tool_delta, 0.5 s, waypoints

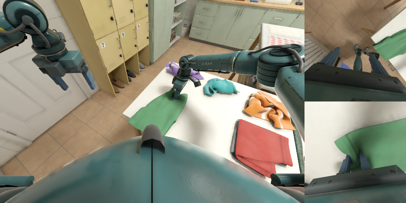R 146 498 438, -8 99 -12, -51 -14 -85, 25. L -267 281 294, 0 100 0, 100 0 3, 90. Base. Head 0 52. Camera 1333, 0 78 62, 100 0 0

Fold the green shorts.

R500505503496500501475 L500500500 B500500500
